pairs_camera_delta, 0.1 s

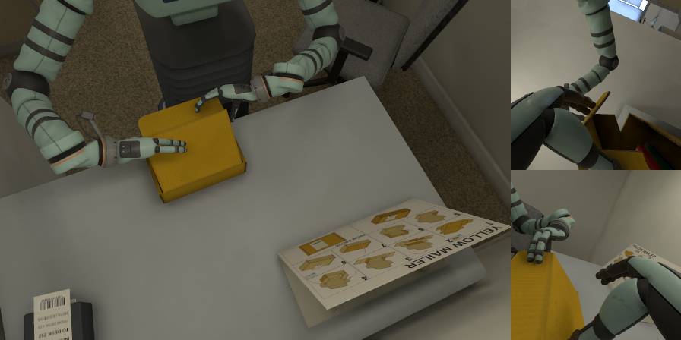R -209 -53 831, 33 -3 94, 94 -1 -33, 81, tips 12 -11 103, 17 89 104, 4 90 106. L -101 -144 923, -58 61 54, 78 22 58, 81, tips 12 11 103, 18 -89 104, 3 -90 105. Base. Camera 1760, 6 -37 -93

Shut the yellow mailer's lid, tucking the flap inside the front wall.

R: position x=+9 y=+5 z=+3 rotation rx=+6.1 ry=-2.6 rz=+5.8 grip=-1 thumb thumb_x=+1 thumb_y=+0 thumb_z=+0 index index_x=+0 index_y=-1 index_z=+0 middle middle_x=+0 middle_y=+0 middle_z=+0 | L: position x=+0 y=+0 z=+0 rotation rx=+0.0 ry=+0.1 rz=+0.0 thumb thumb_x=+0 thumb_y=+0 thumb_z=+0 index index_x=+0 index_y=+4 index_z=+1 middle middle_x=+0 middle_y=+1 middle_z=+0 | base forward=+0 left=+0 turn_left=+0.0
